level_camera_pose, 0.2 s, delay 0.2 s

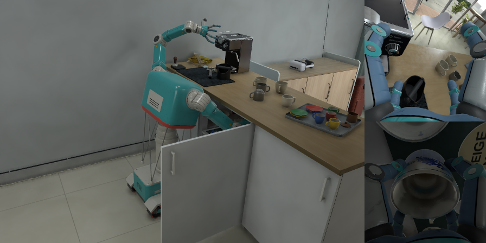R 590 1092 2067, 0 100 0, -92 0 39, 70, tips 0 -43 123, 42 0 123, 0 41 123, -41 0 123. L 270 441 2460, 97 24 4, 24 -94 -22, 120, tips 0 67 123, 66 0 123, 0 -67 123, -66 0 123. Base. Camera 1618, 1 43 90, 100 -3 0
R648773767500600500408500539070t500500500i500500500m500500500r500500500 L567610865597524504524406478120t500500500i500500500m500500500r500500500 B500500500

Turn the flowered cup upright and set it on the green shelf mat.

R647775767500600500408500539055t500512498i481507496m498478495r522506495 Lt500499500
